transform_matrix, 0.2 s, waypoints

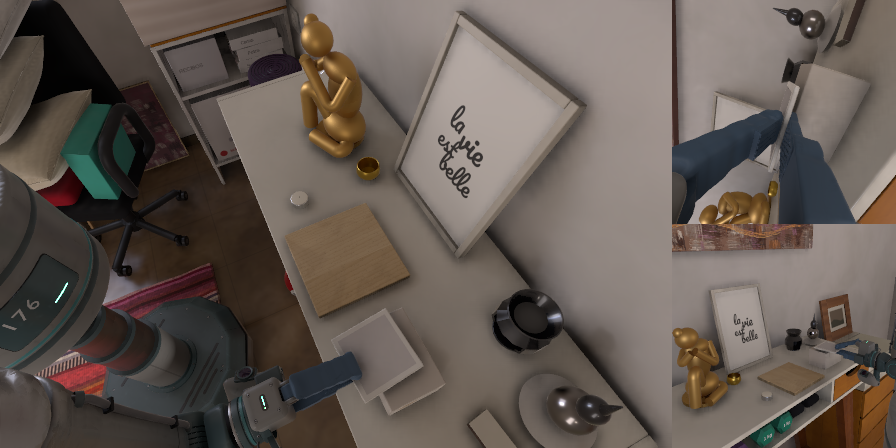R 686 93 80, 70 72 -1, -1 0 -100, 4. Camera 726 3 604, -24 48 -84, 93 36 -7
matrix: 0.716 -0.014 0.698 0.686 -0.698 -0.003 0.716 0.093 -0.008 -1.000 -0.012 0.080; gripper: 0.004

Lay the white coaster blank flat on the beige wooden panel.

matrix: 0.715 -0.050 0.697 0.666 -0.699 -0.040 0.714 0.127 -0.008 -0.998 -0.063 0.090; gripper: 0.000
